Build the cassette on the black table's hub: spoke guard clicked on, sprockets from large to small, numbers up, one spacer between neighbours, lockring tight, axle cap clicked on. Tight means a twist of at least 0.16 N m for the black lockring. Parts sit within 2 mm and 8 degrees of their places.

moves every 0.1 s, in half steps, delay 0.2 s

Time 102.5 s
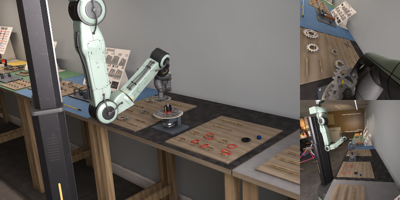C516 R506630701502600502506498600025t522526629i523585631m508554579r487550570e444615631

R511526494497484499500
R502524499499490498500t499502499m500500499r500501499
R500518500
R499510498
hold
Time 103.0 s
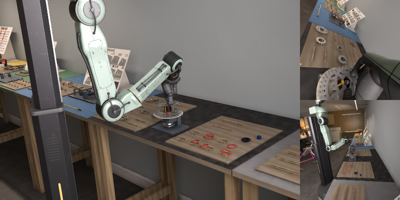C516 R512635698504600501489499599025t522526629i523585631m508554578r487551570e449615633

R500500500
hold
hold
R498502501
R498504501499502503500
R497504499
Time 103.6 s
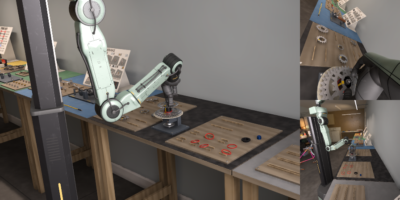C516 R512636697504600501489499599025t521526629i523585631m508554578r487551569e448615632

R500504500
R500504500
R500504500
R500504500
R500504500
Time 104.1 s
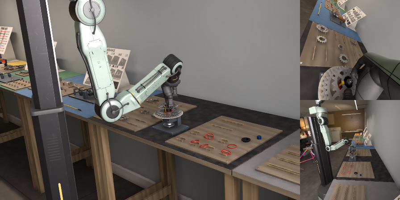C516 R512638697503600500490500599025t521526629i523585631m508554578r487551569e448615632

hold
hold
R500500500
R500496500499500498500
hold
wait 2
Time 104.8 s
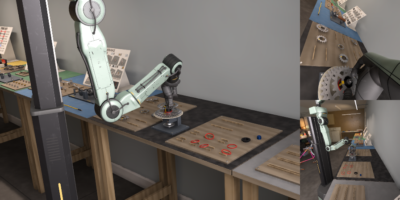C516 R512637697504600500490500599025t521526629i523585630m508554578r487551569e448615632

R500502500
R500504500
R500504500
R500504500
R500506500
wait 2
R500500500
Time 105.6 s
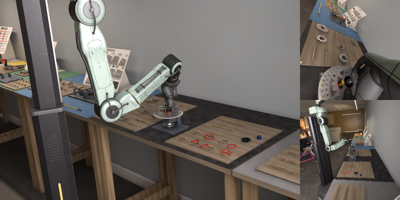C516 R512638697504600500490500599025t521526629i523585630m508554578r487551569e448615632

R500496500503502501500
hold
hold
R500500500
R500502500
R500504500
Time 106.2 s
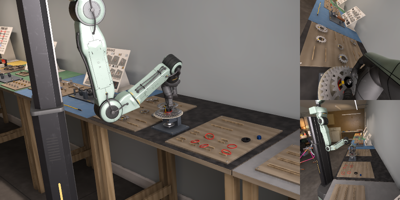C516 R512637697504600501491499600025t521526629i523585630m508554578r487551569e447615632

R500504500
R500506500
hold
hold
R500502500
R500498500499500498500
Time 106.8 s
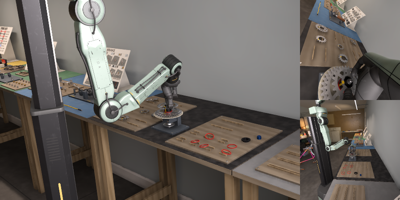C516 R512638697504600501491499600025t521526629i523585630m508554578r487551569e447615632

R500500500
R500504500500500500500
hold
R501504502500498500500
R500504500500500500500
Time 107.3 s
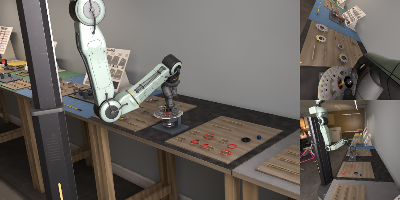C516 R512638697505600501491500600025t521526629i523585630m508554578r487551569e447615632

R498504501500504500500
R498504501500502500500
R499504498501496502500
hold
R500504500500500500500
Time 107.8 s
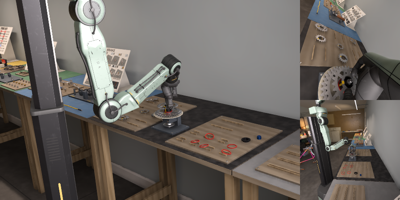C516 R512638698505600501491500600025t521526629i523585630m508554578r487551569e447615632

R500500500500504500500
R502498499500504500500
R503500501500500500500
R501500502500494500500
R501498502500498500500
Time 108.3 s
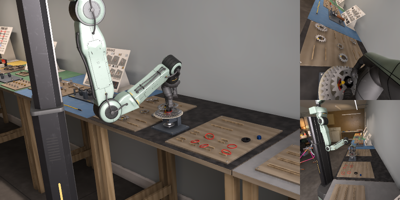C516 R512638697504600501492500600025t521526629i523585630m508554578r487551569e447615632

R499500503500504500500
hold
R496500501
R498500501500498500500
R497498499500494500500
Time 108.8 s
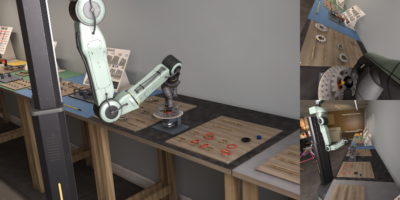C516 R512638698504600501492500600025t521525630i523585630m508554578r487551569e447615632

R499498498500500500500
R499500498500506500500
R502500499500502500500
R502500499500498500500
hold
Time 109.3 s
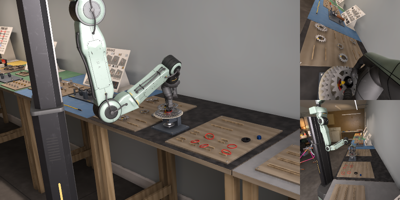C516 R512638697504600501492500600025t521525630i523585630m508554578r487551569e446615632

R498502501
hold
hold
hold
R500510500
R500522500
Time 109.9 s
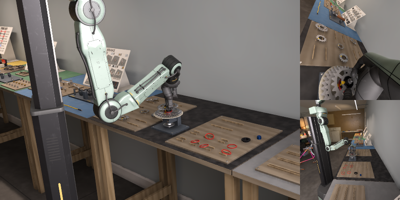C516 R512639697504600501491500600025t521525630i523585630m508554578r487551569e447615632

R500520500
R500512500
R500506500
hold
hold
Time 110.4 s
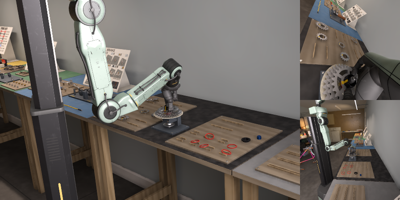C516 R512642697504600501491500600025t521525630i523585630m508554578r487551569e445615631

Rt500502499i501496499
Rt500501500i500499500
Rt500499500i500501500
hold
Rt500498500i500502500m500500501r500500501
Rt500497500i499505500m500499506r500498505
Rm500500507r500499506
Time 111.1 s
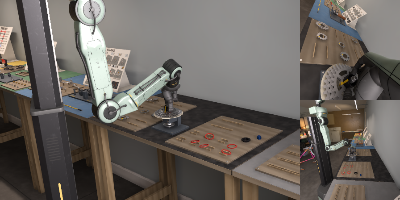C516 R512643697504600501491500600026t521525630i523585630m508554578r487551569e445615631

Rm500500507r500499506
Rm500500506r500499505
R500498500r500499504
hold
R500496500m500500501
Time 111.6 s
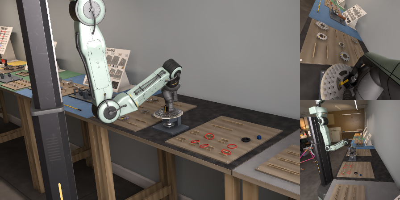C516 R512643697504600501491500600031t521522630i522590630m508553587r487549577e445615631

R500494500
R500488500
R500482500
R500474500
R500468500
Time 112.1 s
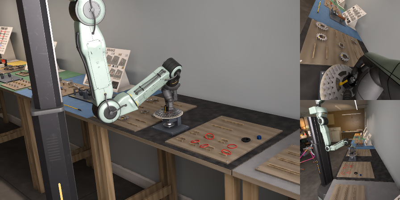C516 R512641697504600501491500600031t521522630i522590630m508553589r487549579e446615631

R500464500
R500462500
R500468500
R500476500
hold
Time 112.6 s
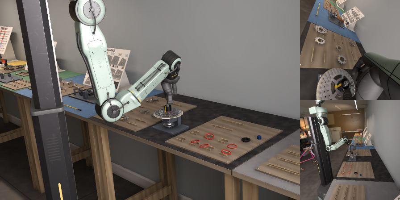C516 R512633697504600501491500600031t521522630i522590630m508553589r487549579e449615633

R500498500
hold
hold
R510500481500502500500t500501500i500499500
R521502459497506499500t501505499i501495499m500500499r500500499
R531502436497514499500t501501499i500498500m500500501r500500501
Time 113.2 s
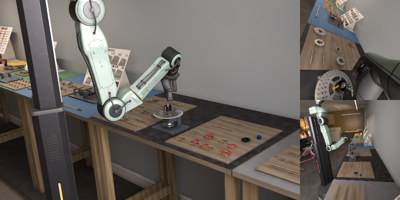C516 R512629697504600501491500600031t521522630i522590630m508553589r487549579e451614634

R537504423497522497500t500503499i500498499m500499500r500499500
R537510425496526495500t501507498i501494498m500500497r500500497
R536516432494528496500t500499500i500501500m499500500r500500501
R537526425494530494500t500497500m500500501r500500501
R542534415494532494500t500496501r500500502
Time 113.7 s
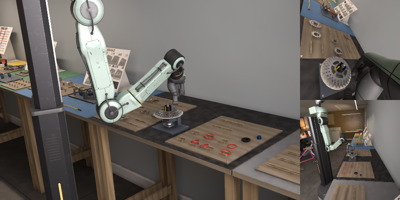C516 R520630681506600498507501600023t522527628i523585629m508552588r487548578e448615630

R546538407494534494500
R547538405495534491500
R546538407494534489500
R545536410492534490500
R540532420495534491500
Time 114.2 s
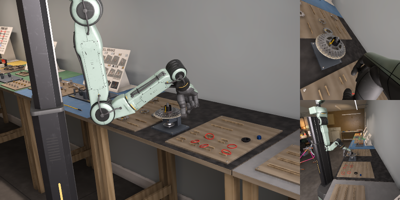C516 R532639657509599492537504593027t522524629i522588630m508552589r487549580e442615628

R537528430495532491500
R529524443495528491500
R523518456497526491500
R515512469497524491500
R509508482497518492500
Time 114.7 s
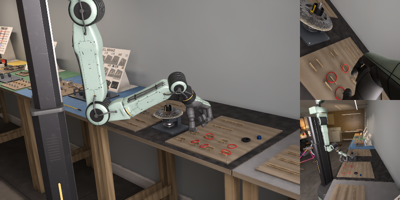C516 R543648636513598486563503578027t522524629i522588630m508552589r487549580e439615628

R504504494498510494500
hold
hold
R500500500
R500502500
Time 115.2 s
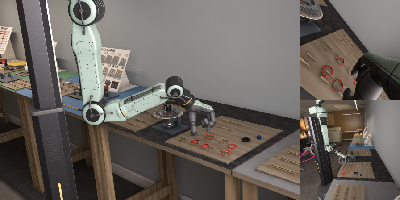C516 R545650631516597483573500568027t522524629i522588630m508552589r487549580e435615628

R498516501498500501500
R499530503
R499538503498500501500
R499540503
R501536502498502501500
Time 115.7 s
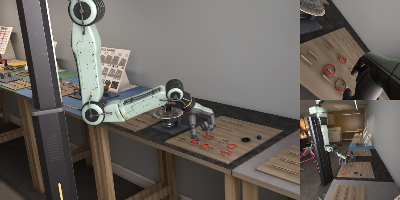C516 R545654631515597481573501568027t522524629i522588630m508552589r487549580e434615629

R500530500
R499524498
R501520497
R501514497
R501508497
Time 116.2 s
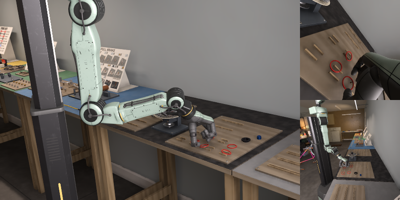C516 R545663631515597480574503567027t522524629i522588630m508552589r487549580e433615629

R502504499
hold
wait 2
Rt500504500i500497500
Rt500507500i501493500
R500502500t500505500
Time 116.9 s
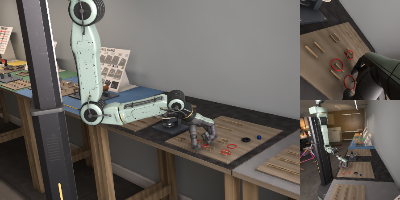C516 R546665631515597480574503567027t522524629i522588630m508552589r487549580e433615629

Ri501496501
Rt500499500i500499500
Rt500501499i500497499m500500497r500500497
Rm500500496r500500496
Rt501504499i501496499m500500496
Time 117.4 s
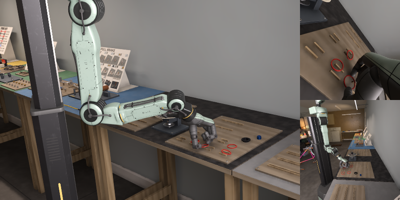C516 R546664631515597480574502567020t522529629i523583631m508552589r487549580e433615629

Rm500500496r500500497
Rm500500496r500500497
Rm500500496r500500497
Ri500496499m500500496r500501497
hold
